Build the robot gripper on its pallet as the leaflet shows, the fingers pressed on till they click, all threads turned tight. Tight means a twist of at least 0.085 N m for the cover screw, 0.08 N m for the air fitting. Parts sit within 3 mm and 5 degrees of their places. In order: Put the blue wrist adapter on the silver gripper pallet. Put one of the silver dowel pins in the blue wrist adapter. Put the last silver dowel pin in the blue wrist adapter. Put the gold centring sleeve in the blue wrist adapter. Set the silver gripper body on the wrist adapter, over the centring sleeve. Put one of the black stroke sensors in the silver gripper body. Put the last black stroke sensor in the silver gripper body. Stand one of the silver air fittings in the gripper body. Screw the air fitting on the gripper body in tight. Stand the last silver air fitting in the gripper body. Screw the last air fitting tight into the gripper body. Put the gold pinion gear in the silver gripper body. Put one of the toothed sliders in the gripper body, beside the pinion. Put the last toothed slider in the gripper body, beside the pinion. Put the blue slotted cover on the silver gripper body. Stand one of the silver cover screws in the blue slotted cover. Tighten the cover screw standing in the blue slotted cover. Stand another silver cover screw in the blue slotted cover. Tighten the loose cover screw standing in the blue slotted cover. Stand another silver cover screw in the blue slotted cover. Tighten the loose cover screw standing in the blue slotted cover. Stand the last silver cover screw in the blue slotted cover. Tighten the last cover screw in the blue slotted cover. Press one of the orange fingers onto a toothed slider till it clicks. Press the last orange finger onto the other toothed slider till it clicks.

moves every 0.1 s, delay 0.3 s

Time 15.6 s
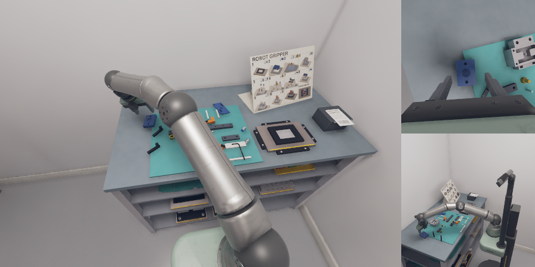C549 R429649411519593530598481496072e483575334 E491549

hold
hold
hold
R501506500
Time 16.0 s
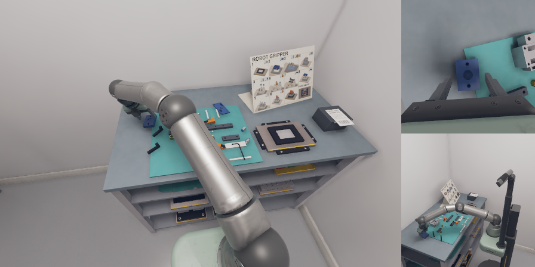C549 R429653411519593531598481496072e483577334 E491549

R502512501499500500500
R503515502
R502514502
R501510501
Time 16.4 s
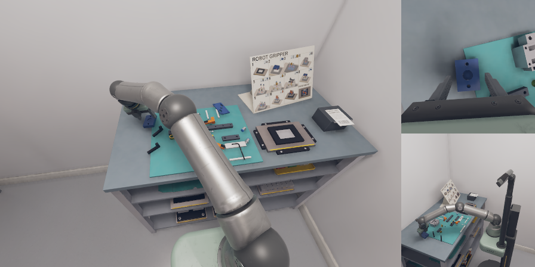C549 R429656412519593530598481496072e483578335 E491549

R500507501
R500504501
hold
hold
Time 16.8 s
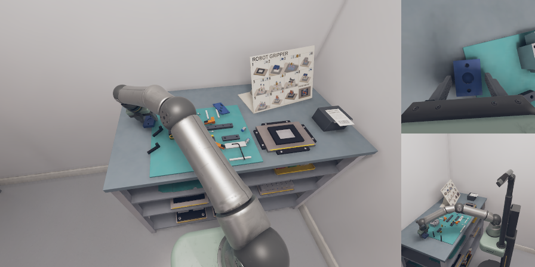C549 R430661412519593530598481496072e483580336 E491549

R500500500500500500460
R500500500500500500460
R500500500500500500460
R500500500500500500490
R500499500500500500490
